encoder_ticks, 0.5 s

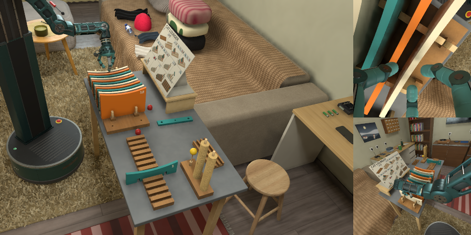R joints -62 23 64 -42 -90 -84, 343 334 896, 3 -1 -100, -85 53 -3, 38, tips 0 -33 153, 21 12 152, -21 12 152. Torso joints 838. Base. Camera 1559 -893 2014, -36 66 -66, 82 56 11
1337,2305,2774,1572,1021,1094,38,0,-33,153,21,12,152,-21,12,152,838,0,0,2048

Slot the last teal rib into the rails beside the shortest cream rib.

1404,2305,3004,1597,945,813,34,0,-25,153,22,12,152,-22,12,152,838,0,0,2048
